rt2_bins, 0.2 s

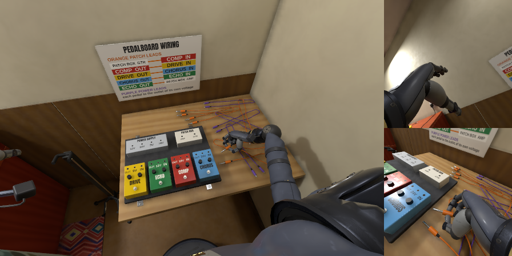R 457 -362 49, -8 46 -89, 99 16 0, 2, tips 17 34 106, 19 57 109, 7 45 62, -10 43 55, -22 42 51. L 521 285 436, 87 0 -50, -50 0 -87, 96, tips 15 12 123, 21 -106 124, 4 -106 125, -13 -107 122, -28 -104 102. Base. Head -23 51. Camera 120 -30 747, 58 -25 -77, -40 -92 0

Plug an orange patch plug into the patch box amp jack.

0 128 128 135 128 128 128 255 128 128 128 128 128 128 128 128 128 128 128 128 128 128 128 128 128 128 128 128 128 0 128 128 128 128 128 128 128 128 128 128 128 128 128 128 128 128 128 128 128 128
